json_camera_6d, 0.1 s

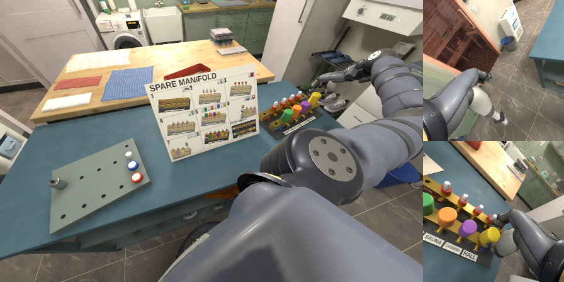R 505 -216 680, 0 61 79, -48 -70 54, 29, tips 14 24 124, 23 69 125, 5 67 125, -10 43 56, -22 42 51. L -568 410 46, 0 61 79, 96 22 -16, 96, tips 15 12 123, 21 -106 124, 4 -106 125, -12 -107 122, -28 -104 102. Base. Head -45 52. Camera 525, 0 -61 -79
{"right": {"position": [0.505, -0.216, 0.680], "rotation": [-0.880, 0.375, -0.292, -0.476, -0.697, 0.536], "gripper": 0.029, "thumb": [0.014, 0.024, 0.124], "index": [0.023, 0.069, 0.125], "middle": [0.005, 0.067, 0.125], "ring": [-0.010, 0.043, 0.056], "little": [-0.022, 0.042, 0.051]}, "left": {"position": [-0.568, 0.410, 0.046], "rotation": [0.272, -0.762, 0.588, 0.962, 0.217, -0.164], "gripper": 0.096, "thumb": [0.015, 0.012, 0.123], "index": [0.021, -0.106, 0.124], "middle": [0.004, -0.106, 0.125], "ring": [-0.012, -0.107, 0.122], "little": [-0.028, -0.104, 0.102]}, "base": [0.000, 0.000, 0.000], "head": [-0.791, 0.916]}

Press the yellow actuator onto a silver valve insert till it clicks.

{"right": {"position": [0.504, -0.215, 0.682], "rotation": [-0.879, 0.376, -0.292, -0.476, -0.697, 0.536], "gripper": 0.015, "thumb": [0.018, 0.064, 0.107], "index": [0.021, 0.047, 0.118], "middle": [0.005, 0.048, 0.117], "ring": [-0.011, 0.043, 0.055], "little": [-0.022, 0.042, 0.051]}, "left": {"position": [-0.568, 0.410, 0.046], "rotation": [0.272, -0.762, 0.587, 0.962, 0.217, -0.164], "gripper": 0.096, "thumb": [0.015, 0.012, 0.123], "index": [0.021, -0.106, 0.124], "middle": [0.004, -0.106, 0.125], "ring": [-0.012, -0.107, 0.122], "little": [-0.028, -0.104, 0.102]}, "base": [0.000, 0.000, 0.000], "head": [-0.791, 0.916]}
